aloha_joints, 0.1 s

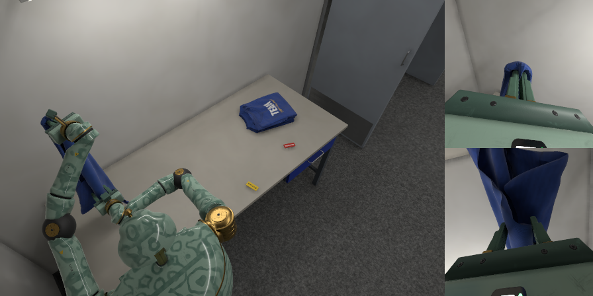R joints 79 11 -91 101 30 -103 -58, 570 32 1204, 97 8 -21, -8 100 0, 48. L joints 125 -6 -73 47 69 -105 90, 626 32 1608, 93 25 -26, 26 -97 0, 4. Torso joints 458. Base. Camera -331 39 2342, 49 -40 -77, -66 -76 -3
[2.177, -0.098, -1.276, 0.822, 1.212, -1.833, 1.578, 0.04, 1.372, 0.192, -1.595, 1.760, 0.524, -1.797, -1.006, 0.43, 0.458, 0.000, 0.000, 0.000]

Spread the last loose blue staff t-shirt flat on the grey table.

[2.178, -0.098, -1.276, 0.823, 1.211, -1.833, 1.580, 0.00, 1.373, 0.192, -1.594, 1.760, 0.526, -1.796, -1.008, 0.34, 0.458, 0.000, 0.000, 0.000]
